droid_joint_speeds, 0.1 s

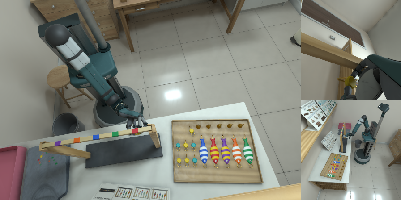R joints -22 23 126 -72 -66, 642 208 1176, 98 -20 -5, 20 87 46, 14, tips 18 27 107, 17 67 108, 6 45 63. Torso joints 648. Base. Camera 830 275 1908, -41 5 -91, 35 93 -10

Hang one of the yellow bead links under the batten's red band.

[0.00, 0.00, 0.00, 0.00, 0.00, 0.76, -0.007, -0.045, 0.010, -0.011, 0.048, -0.008, 0.000, -0.007, 0.025, 0.000, 0.000, 0.000, 0.00]
